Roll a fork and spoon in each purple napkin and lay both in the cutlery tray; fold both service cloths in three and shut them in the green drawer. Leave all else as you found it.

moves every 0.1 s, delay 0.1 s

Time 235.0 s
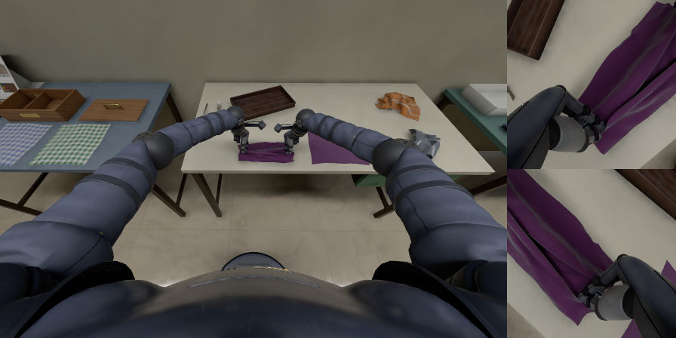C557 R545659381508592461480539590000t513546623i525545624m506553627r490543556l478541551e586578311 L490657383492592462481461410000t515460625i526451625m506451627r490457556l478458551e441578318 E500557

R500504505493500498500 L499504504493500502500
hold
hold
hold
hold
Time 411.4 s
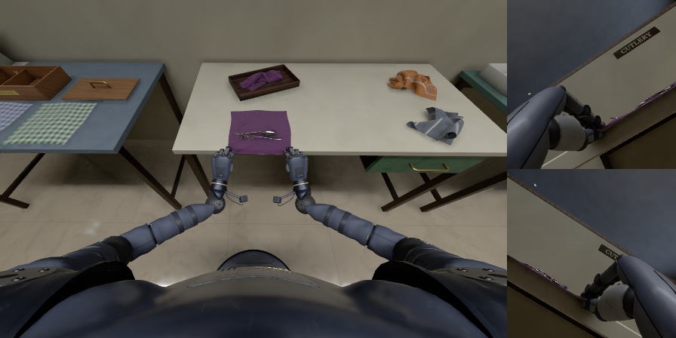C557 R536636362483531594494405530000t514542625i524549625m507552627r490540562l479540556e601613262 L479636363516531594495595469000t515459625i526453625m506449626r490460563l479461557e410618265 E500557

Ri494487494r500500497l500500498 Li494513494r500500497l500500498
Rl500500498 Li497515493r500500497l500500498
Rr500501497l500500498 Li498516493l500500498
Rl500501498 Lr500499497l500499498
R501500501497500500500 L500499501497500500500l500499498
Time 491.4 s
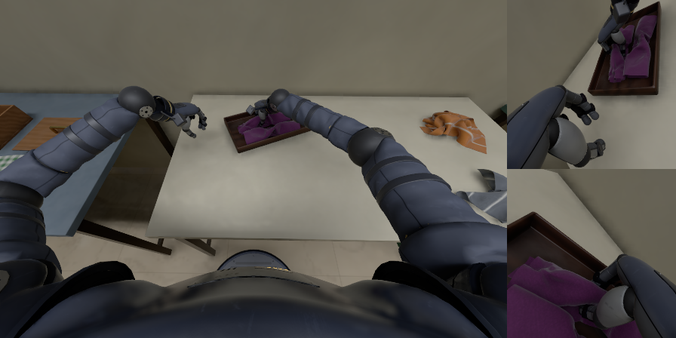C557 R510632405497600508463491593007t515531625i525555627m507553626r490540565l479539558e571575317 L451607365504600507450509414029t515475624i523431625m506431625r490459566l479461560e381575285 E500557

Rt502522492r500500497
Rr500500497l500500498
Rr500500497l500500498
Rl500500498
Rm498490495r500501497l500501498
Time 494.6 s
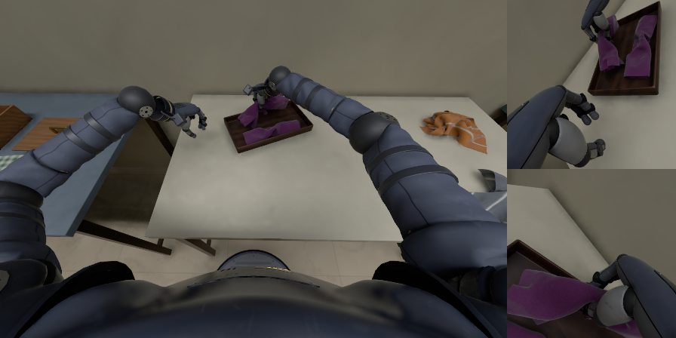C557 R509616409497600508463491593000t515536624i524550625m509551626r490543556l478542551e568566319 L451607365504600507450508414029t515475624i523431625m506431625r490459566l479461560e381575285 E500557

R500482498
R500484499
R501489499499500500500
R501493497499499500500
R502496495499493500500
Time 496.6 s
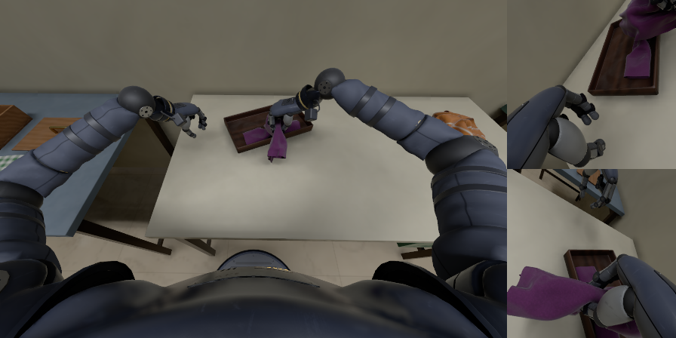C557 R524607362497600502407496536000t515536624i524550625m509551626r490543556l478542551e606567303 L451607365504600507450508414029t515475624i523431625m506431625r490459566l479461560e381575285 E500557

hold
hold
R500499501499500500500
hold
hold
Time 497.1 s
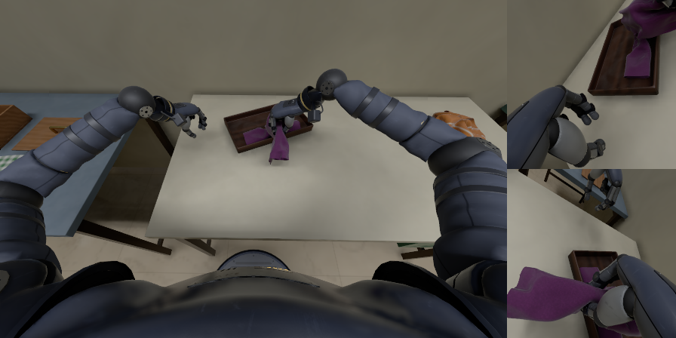C557 R524607362497600501406497535000t515536624i524550625m509551626r490543556l478542551e608568302 L451607365504600507450508414029t515475624i523431625m506431625r490459566l479461560e381575285 E500557

hold
hold
hold
R500500499 B494500500
B481500501
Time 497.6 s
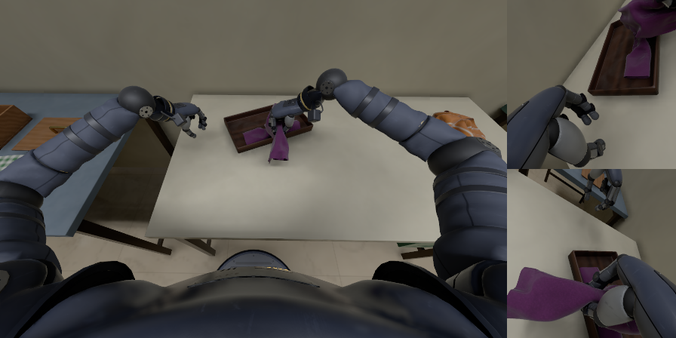C557 R524607362497600501406497535000t514536624i524550625m509551626r490543556l478542551e607568302 L452607365504600507450508414029t515475624i523431625m506431625r490459566l479461560e381575285 E500557

B466500501
B455500501
B448500501
B445500502
B448500502
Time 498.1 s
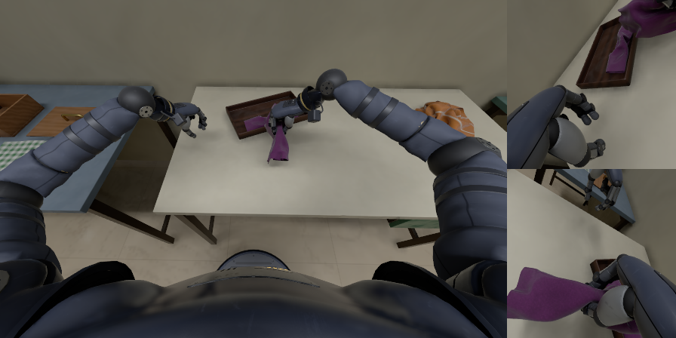C557 R524607362497600501406497535000t514536624i524550625m509551626r490543556l478542551e608568306 L451607365504600507450509414029t515475624i523431625m506431625r490459566l479461560e381575289 E500557

B457500502
R500501502500500500500 B469500501
B484500500
hold
hold
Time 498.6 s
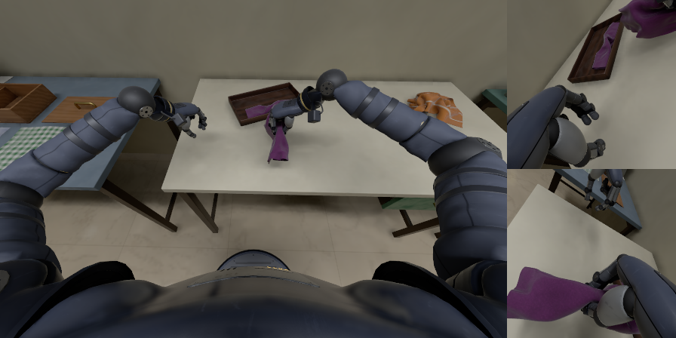C557 R524607362497600502406497535000t514536624i524550625m509551626r490543556l478542551e608568304 L451607365504600508450509414029t515475624i523431625m506431625r490459566l479461560e381575287 E500557

hold
hold
hold
hold
R500500501
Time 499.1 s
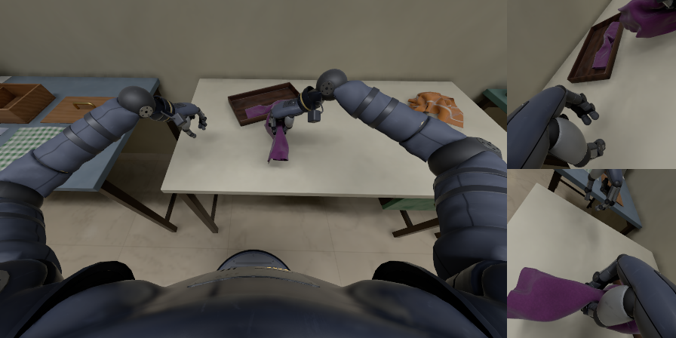C557 R524607362497600501406497535000t514536624i524550625m509551626r490543556l478542551e608568303 L451607365504600507450509414029t515475624i523431625m506431625r490459566l479461560e381575286 E500557

hold
hold
hold
hold
hold
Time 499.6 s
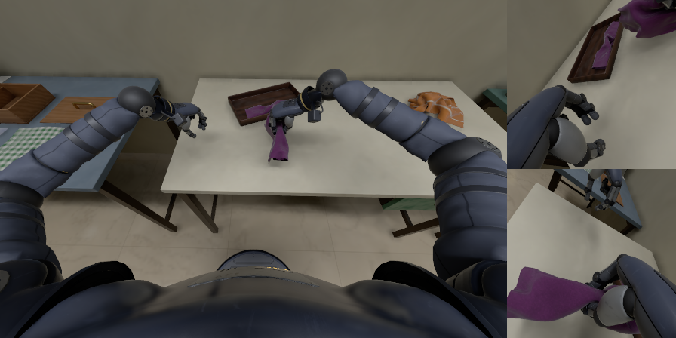C557 R524607362497600501406497535000t514536624i524550625m509551626r490543556l478542551e608568302 L451607365504600507450509414029t515475624i523431625m506431625r490459566l479461560e381575285 E500557

hold
hold
hold
hold
R500500497500493500500
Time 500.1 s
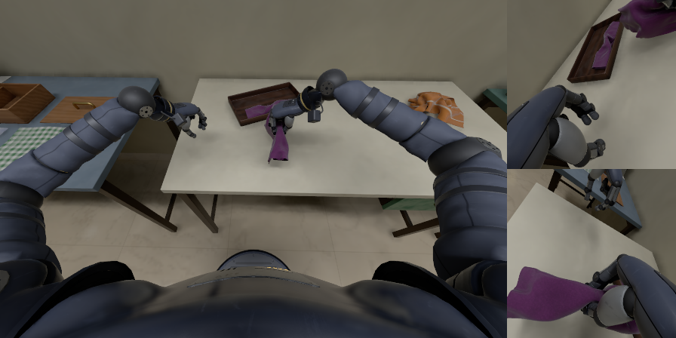C557 R524607362497600501406497535000t514536624i524550625m509551626r490543556l478542551e608568302 L451607365504600507450508414029t515475624i523431625m506431625r490459566l479461560e381575285 E500557

R499501495500486500500
R498501495500484500500
R498501495500483500500
R499501494500483500500
R499501494500484499500
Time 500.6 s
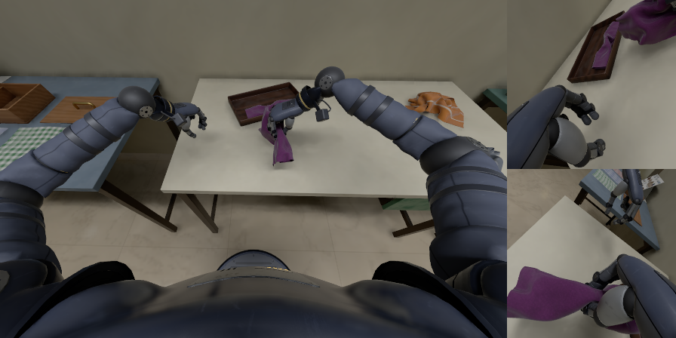C557 R524608359497600500400497508000t514536624i524550625m509551626r490543556l478542551e605569304 L451607365504600507450508414029t515475624i523431625m506431625r490459566l479461560e381575285 E500557

R499501494501484499500
R499500495501484500500
R498501494500483500500
R499501494500483499500
R499501495500484499500
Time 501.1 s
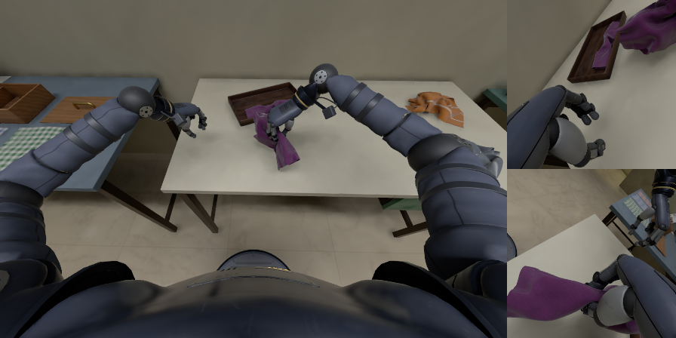C557 R523609356497600500403498477000t515536624i524550625m509551626r490543556l478542551e600570307 L451607365504600507450508414029t515475624i523431625m506431625r490459566l479461560e381575285 E500557

R499501495500484500500
R498501494500484500500e490496507
R499500494500484499500
R499501494500484499500
R499501495500484500500
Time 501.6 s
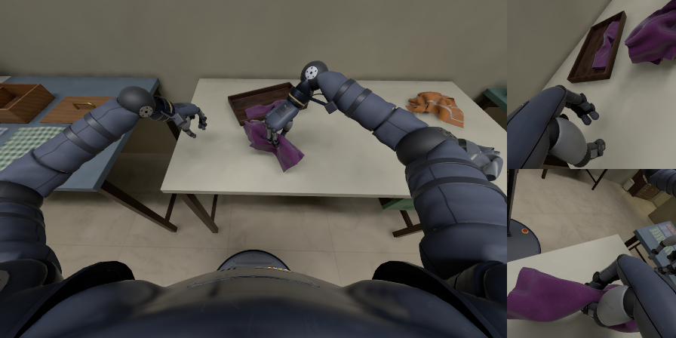C557 R522609353498600500415498448000t514536624i524550625m509551626r490543556l478542551e594569311 L451607365504600507450508414029t515475624i523431625m506431625r490459566l479461560e381575285 E500557

R498501495500483500500
R499501494500483499500
R499501494500484499500
R499501494500484500500
R498501494500484500500
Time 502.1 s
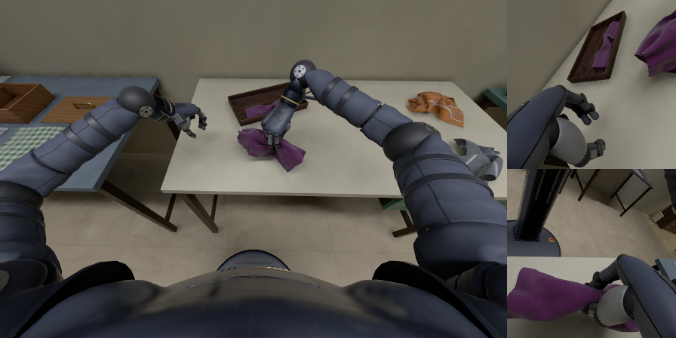C557 R522610350499600499436499423000t514537624i524550625m509551626r490543556l478542551e588568314 L452607365504600507450508414029t515475624i523431625m506431625r490459566l479461560e381575285 E500557

R498501494500484499500
R499501495500484499500
R499501495500484500500e490494505
R499501494501484500500e493490505
R499500494501483500500e493488505
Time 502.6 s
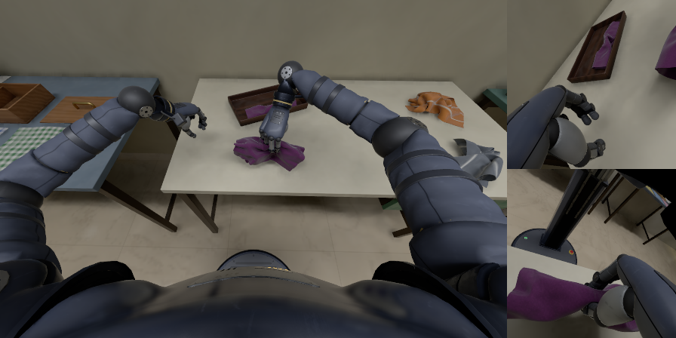C557 R521611347499600499462499407000t514537624i524550625m509551626r490543556l478542551e582567316 L452607365504600507450508414029t515475624i523431625m506431625r490459566l479461560e381575285 E500557

R499500494500483500500e491486506
R498501494500484499500e491486505
R498501494500484499500e492486504
R499501495500485500500e491487505
R500500497500491500500e496492502
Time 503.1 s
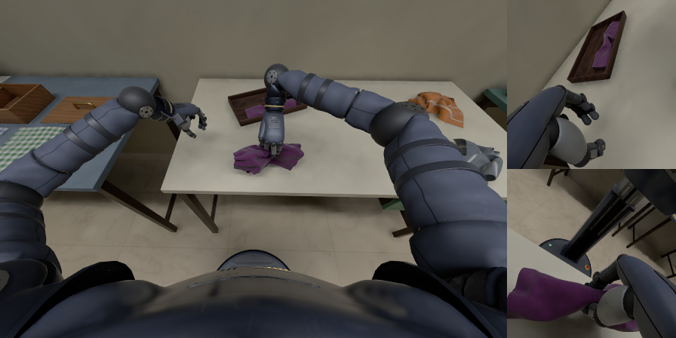C557 R520612344500600500493500400000t514537624i524550625m509551626r490543556l478542551e577560319 L451607365504600507450508414029t515475624i523431625m506431625r490459566l479461560e381575285 E500557

hold
hold
hold
hold
hold
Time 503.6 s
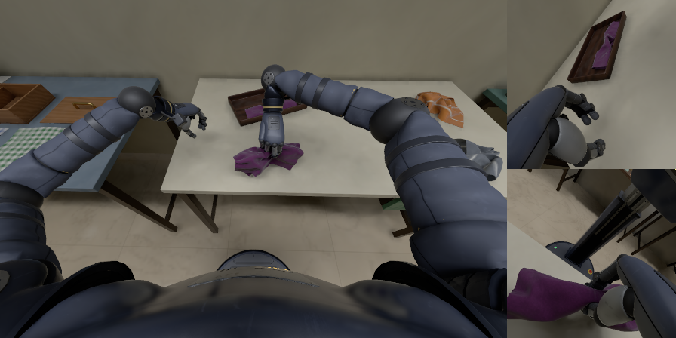C557 R520612343500600500499500400000t514537624i524550625m509551626r490543556l478542551e576558320 L451607365504600507450508414029t515475624i523431625m506431625r490459566l479461560e381575285 E500557

hold
hold
hold
Rt503521492
hold
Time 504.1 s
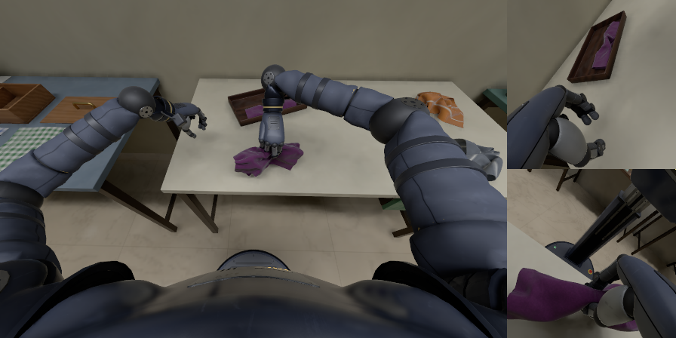C557 R520612343500600500498500400000t514537624i524550625m509551626r490543556l478542551e576558320 L451607365504600507450508414029t515475624i523431625m506431625r490459566l479461560e381575285 E500557

hold
hold
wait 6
R500507494e504498499
R500514488e506498499
R500515488500501500500e507501498
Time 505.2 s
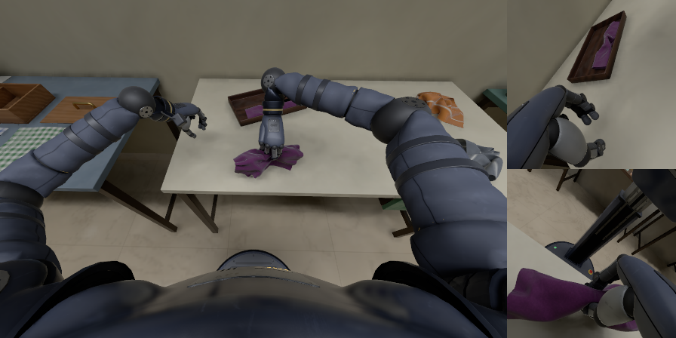C557 R520614341500600500499500400000t514537624i524550625m509551626r490543556l478542551e577558320 L452607365504600507450508414029t515475624i523431625m506431625r490459566l479461560e381575285 E500557

R500514490
R500513492500501501500
R500512493500502501500
R500510495
R501509497500501500500
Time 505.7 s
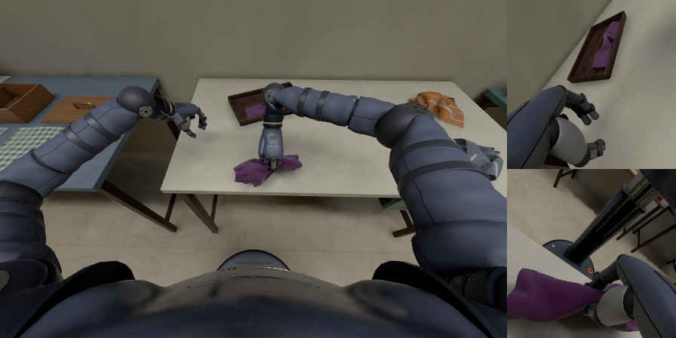C557 R520622337500600500496500400000t514537624i524550625m509551626r490543556l478542551e580560318 L452607365504600507450508414029t515475624i523431625m506431625r490459566l479461560e381575285 E500557

R500507501
R500506504500501500500
R500504507
R500504509500501500500
R500503512
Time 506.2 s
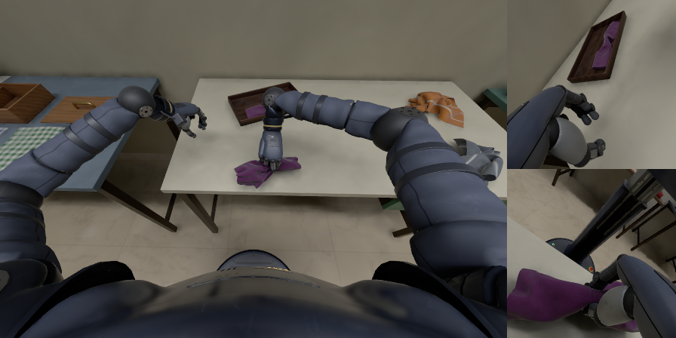C557 R520625339500600500494500400000t514537624i524550625m509551626r490543556l478542551e579562318 L451607365504600507450508414029t515475624i523431625m506431625r490459566l479461560e381575285 E500557

R500503514
R500502515
R500502515500501500500
R500503514e488497503
R500503513
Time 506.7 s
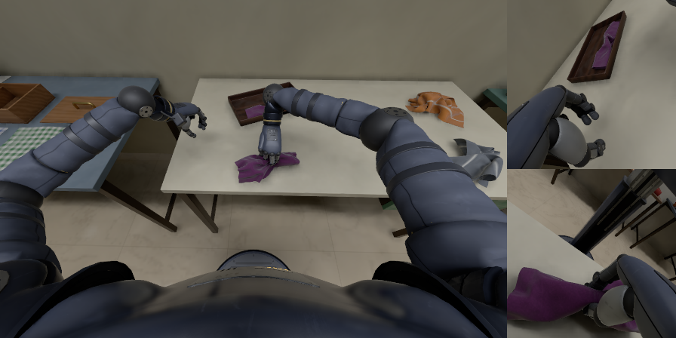C557 R520627347500600499493499400000t514537624i524550625m509551626r490543556l478542551e573563319 L451607365504600507450508414029t515475624i523431625m506431625r490459566l479461560e381575285 E500557

R500502512501501500500
R500503509
R500505507
R500506505
R500505504
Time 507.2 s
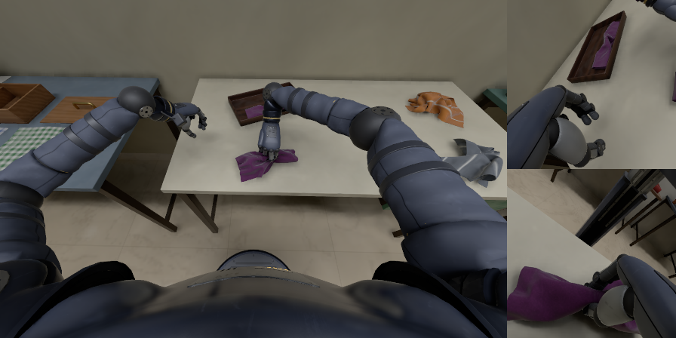C557 R520630352500600500492500400000t514537624i524550625m509551626r490543556l478542551e568564320 L451607365504600507450508414029t515475624i523431625m506431625r490459566l479461560e381575285 E500557

R500504503
R500503502t502514495i498497498m497495496r500499502l500499501
Rt501500499i500508501m498508500r500499504l501499503
Rt501490500i500516501m499515500r500497507l501498507
Rt501487501i502518501m500514500r500498507l500499504
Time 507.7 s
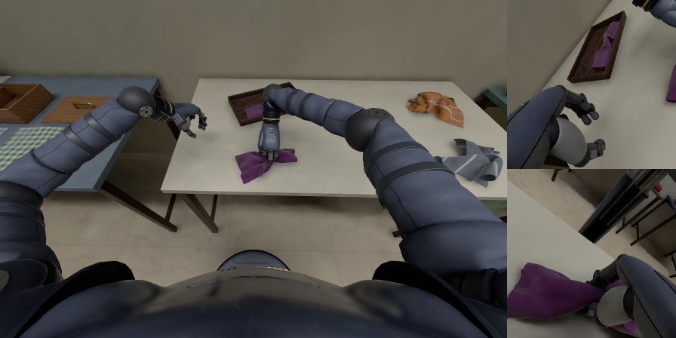C557 R520631353500600500492500400003t515537624i524554626m507556625r490542559l478540553e565565320 L452607365504600507450508414029t515475624i523431625m506431625r490459566l479461560e381575285 E500557

Rt500488501i500511500m499511500
Rt500495500i499504499m499505500l500500502
Rt500499500m500501500r500500502
hold
Rl501500501
Rl501500501
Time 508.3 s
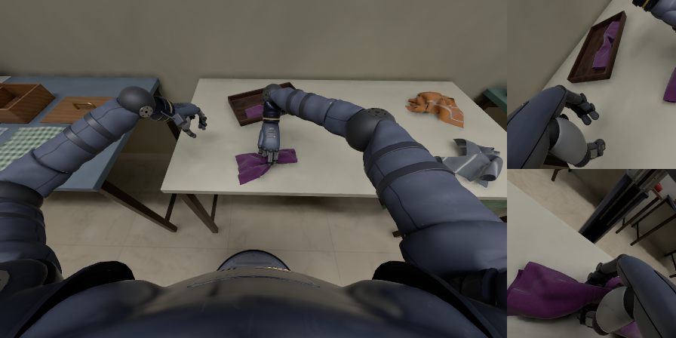C557 R520631353500600500492500400028t515525625i523568625m507568625r490540566l479539559e566565320 L451607365504600507450508414029t515475624i523431625m506431625r490459566l479461560e381575285 E500557

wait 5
Rt500499500i500501500m500501500
R500495500500502500500
R501488500500503500500
R501480500500503500500
R501475501500504500500
R501474501500505500500
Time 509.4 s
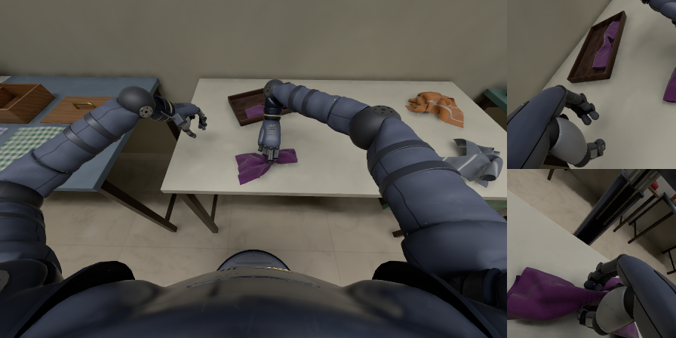C557 R520626353500600500488500401030t515524625i523569625m507569625r490540566l479539559e568563320 L451607365504600507450508414029t515475624i523431625m506431625r490459566l479461560e381575285 E500557

R501477500500505500500t500505500i500497500m500496500
R502483501500509500500t500506500i500490500m500495500e509491501
R502489501499513500500t500506500m500495500e511493499
R503493501499515500500t500505500i500495500m500495500
R504496501500517500500t500505500i500498500m500495500
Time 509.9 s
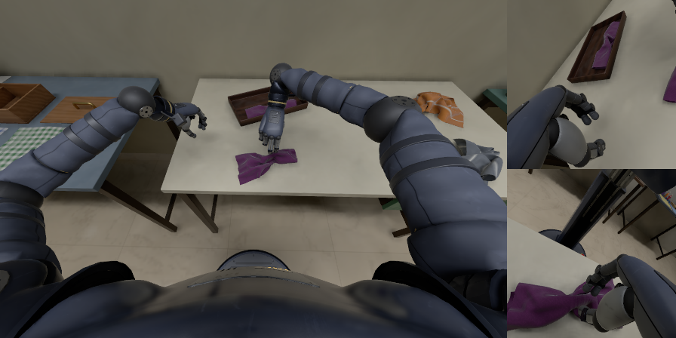C557 R521616354500600500473500404018t515529625i524561625m507564625r490540566l479539559e573558320 L452607365504600507450509414029t515475624i523431625m506431625r490459566l479461560e381575285 E500557

R505498501500519500500t500503499i500498500m500498499r500500499
R507498501500519500500t501510497i499495499m499496498r500501498l500500498
R508497501500518500500t500501500i501500500m500499500r500501500l500500501
R509497501500518500500i500502500l500500501e522498493
R510498501500518500500r500500501e523496492
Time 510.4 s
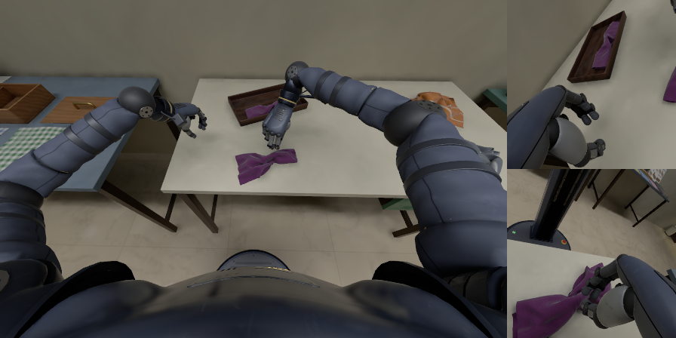C557 R524614355500600500442500419004t516538623i523557625m506559624r490540565l479539559e584558317 L451607365504600507450508414029t515475624i523431625m506431625r490459566l479461560e381575285 E500557

R511498501500518500500
R512497502500518501500
R514498502500518501500
R515499502500518500500
R515498502500518500500
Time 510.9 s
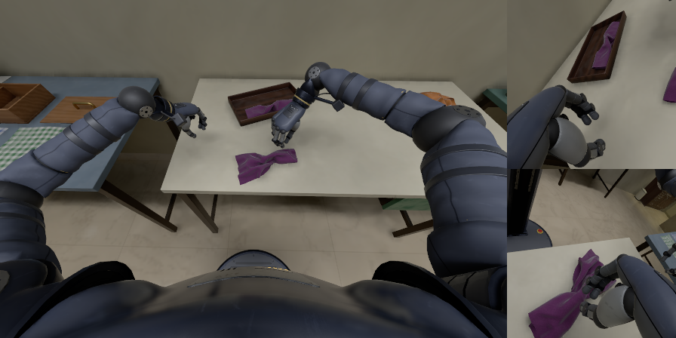C557 R531613355500600500417500444009t515535624i523560625m507559625r490540566l479539560e597557312 L452607365504600507450508414029t515475624i523431625m506431625r490459566l479461560e381575285 E500557

R516498502500519500500
R518498501500519500500e524494484
R519499502500518500500
R520499502500518500500
R520499502500518500500
